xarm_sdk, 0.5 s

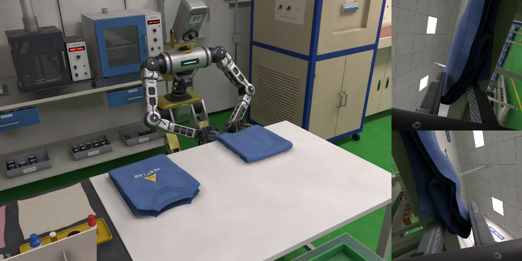R 475 -49 1, 94 -1 34, -34 0 94, 32. L 477 167 -11, 94 -1 34, 34 0 -94, 32. Base. Camera 1909 -949 854, -79 43 -43, 49 87 -3
right.set_servo_cartesian([475.0, -49.0, 0.6, 70.0, -0.2, 89.6])
right.set_gripper_position(245)
left.set_servo_cartesian([477.0, 167.4, -10.8, -70.0, 0.1, -90.3])
left.set_gripper_position(251)
base.move(0.0, 0.0, 0.0)

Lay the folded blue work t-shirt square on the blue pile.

right.set_servo_cartesian([476.9, -49.2, 1.5, 70.0, -0.2, 89.6])
right.set_gripper_position(268)
left.set_servo_cartesian([479.0, 167.6, -6.6, -70.0, 0.1, -90.3])
base.move(0.3, 0.0, 0.0)
